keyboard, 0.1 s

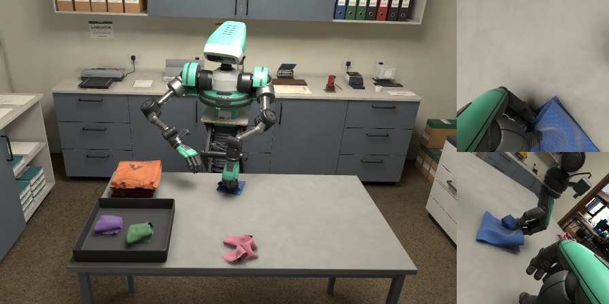R -137 934 1705, 22 96 -18, 76 -29 -59, 26, tips 15 26 125, 21 68 125, 4 68 125, -13 68 122, -28 70 110. L 35 970 1643, 13 88 45, 26 -47 84, 0, tips 15 -41 124, 20 -55 125, 4 -52 126, -13 -47 122, -27 -49 110. Base. Camera 1012, 1 44 90, 100 -3 0

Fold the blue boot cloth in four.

L> f3 s1 i1
